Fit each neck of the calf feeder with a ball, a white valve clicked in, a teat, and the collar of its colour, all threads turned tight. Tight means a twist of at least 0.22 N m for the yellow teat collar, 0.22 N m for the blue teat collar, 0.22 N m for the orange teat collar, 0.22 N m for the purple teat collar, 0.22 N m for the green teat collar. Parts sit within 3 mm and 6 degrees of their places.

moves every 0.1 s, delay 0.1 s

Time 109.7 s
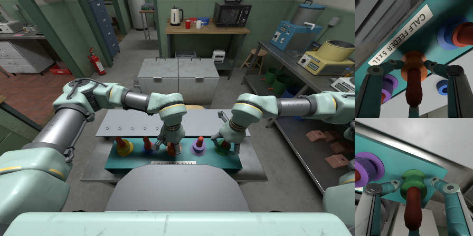C551 R553625311499600500597501474048t500468646i528515647m472517646e620554296 L495623310500600500402500521048t500532646i527484645m471484645e426563321 E500550

R498498498500565500500 L498501499500564500500
R498498498500565500500 L498501499500567500500
R498498498500566500500 L498501499500568500500
R498499498500566500500 L498501499500569500500
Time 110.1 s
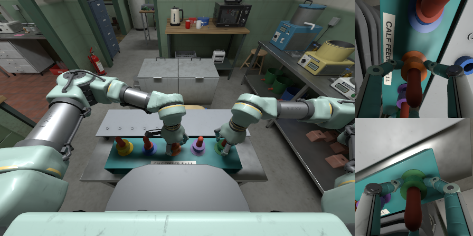C551 R553625311500600500560500420048t500468646i528515647m472517646e621560295 L495623310500600500433500574048t500532646i527484645m471484645e426556321 E500550

R498499498500566500500 L498500499500569500500
R498498498500565500500i477490490m520485491e499513499 L498501499500569500500
R498498499500565500500 L498501499500568500500
R498498499500565500500 L498501499500568500500
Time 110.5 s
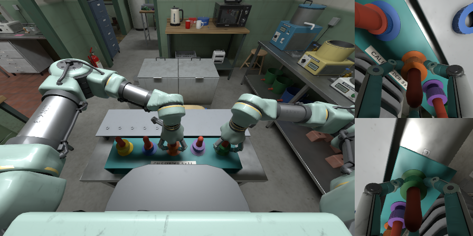C551 R553625310500600500478500402048t500468646i527515646m472517646e621565294 L495623310500600500516500599048t500532646i527484645m471484645e427549322 E500550

R498498499500566500500 L498501499500568500500
R498498499500566500500 L498501499500569500500i482511492m520510492
R498498499500566500500 L498501499500569500500
R498498499500564500500 L499501499500569500500
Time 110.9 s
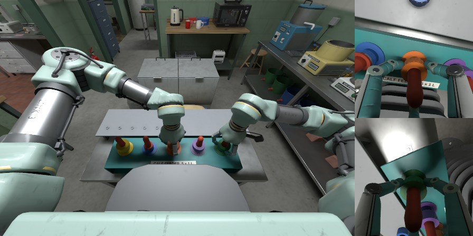C551 R553625310500600500416500445048t500468646i527515646m471516646e620571294 L495623310500600500581500558048t500532646i527484645m471484645e429542321 E500550

R498498500500560500500 L499501499500568500500e510480498
R498498500500552500500 L499500499500568500500
R499498500500535500500 L499500499500568500500
R499498500500518500500 L499501499500569500500
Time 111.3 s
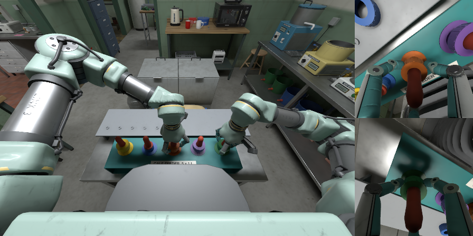C551 R553625310500600500400500509048t500468646i527515646m471516646e619577293 L495623310500600500599500483048t500532646i527484645m471484645e432535321 E500550

L499501499501569500500
R499498499500502500500 L499500499501568500500
L499501499501568500500
L499501499500568500500
